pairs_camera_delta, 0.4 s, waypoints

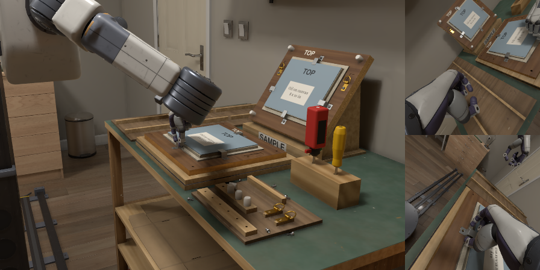R -77 17 1343, 0 94 34, -42 -31 85, 17, tips 15 24 125, 15 69 125, 7 43 73, -10 40 65, -21 39 59. L -215 -209 1617, 0 95 30, -100 1 -3, 5, tips 18 -33 106, 18 -61 108, 6 -43 74, -10 -40 66, -22 -39 60. Base. Camera 493, 0 -95 -30

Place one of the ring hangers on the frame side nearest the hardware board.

R: position x=+0 y=-29 z=-9 thumb thumb_x=+0 thumb_y=+0 thumb_z=+0 index index_x=+0 index_y=+1 index_z=+0 middle middle_x=-1 middle_y=+0 middle_z=+1 ring ring_x=+0 ring_y=+0 ring_z=+1 little little_x=+0 little_y=+0 little_z=+1 | L: grip=+1 thumb thumb_x=+0 thumb_y=+0 thumb_z=+0 index index_x=+0 index_y=+0 index_z=+0 middle middle_x=+0 middle_y=-1 middle_z=+0 ring ring_x=+0 ring_y=+0 ring_z=+0 little little_x=+0 little_y=+0 little_z=+0 | base forward=+0 left=+0 turn_left=+0.0
